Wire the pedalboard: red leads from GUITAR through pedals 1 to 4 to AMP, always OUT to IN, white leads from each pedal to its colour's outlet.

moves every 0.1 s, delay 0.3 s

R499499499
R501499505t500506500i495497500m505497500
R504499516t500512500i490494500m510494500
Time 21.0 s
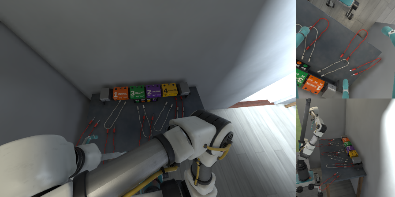C562 R454616244500600500401500486175t500404700i583548700m417548700e539573261

R507500523t500511500i490494500m510494500
R507500525t500511500i491495500m509495500
R505500518t500511500i490495500m510495500
Rt500511500i491495500m509495500
R500499501t500511500i491495500m509495500
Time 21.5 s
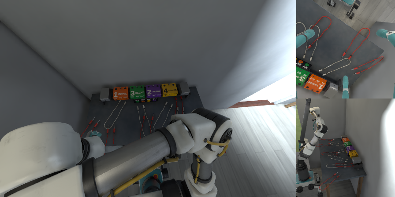C562 R457616251500600499401500486150t500419700i571541700m429541700e541575264

Rt500511500i491494500m509494500
Rt500511500i491494500m509494500
Rt500511500i490494500m510494500
Rt500511500i490495500m510495500
Rt500511500i490495500m510495500
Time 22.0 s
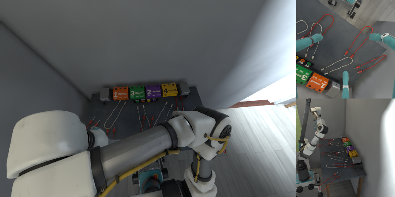C562 R457616254500600500401500486110t500440700i554531700m446531700e541576265

R498498497t500512500i490494500m510494500
Rt500512500i490494500m510494500
Rt500512500i490494500m510494500
Rt500512500i489494500m511494500
Rt500513500i489494500m511494500
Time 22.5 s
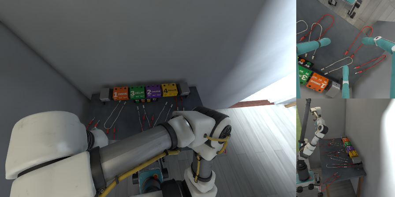C562 R457615253500600500401500486075t500458700i539522700m461522700e541576265

Rt500513500i489494500m511494500
Rt500512500i489493500m511493500
R499500499t500506500i490494500m510494500
Rt500503500i495497500m505497500
Rt500505498i496498498m504498498e502499500
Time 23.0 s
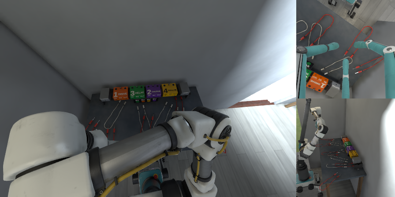C562 R457615253500600500401500486034t500479700i521512700m479512700e541576265

Rt500501500i499500500m501500500
Re502496500
R499500499e502496501
Re503495501
Re503495502
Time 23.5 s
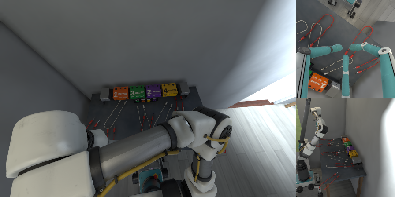C562 R457617255500600500401500486022t500483700i515509700m485509700e541576266

Re503493501
Re504492501
Re504491501
Re504490501
Re504489500
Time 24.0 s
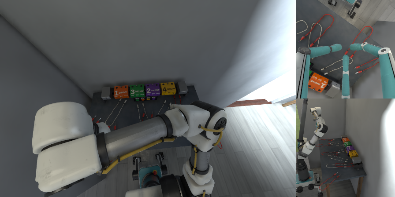C562 R456624263500600500401500486022t500483700i515509700m485509700e541579274

Re504488500
Re504488500
R499500499e505487500
Re505486499
R499500499e505485499
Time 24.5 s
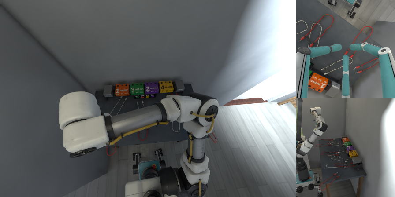C562 R454634276500600500401500486022t500483700i515509700m485509700e541584286

Re504485499
Re504485500
Re504484500
Re504483500
Re503482499
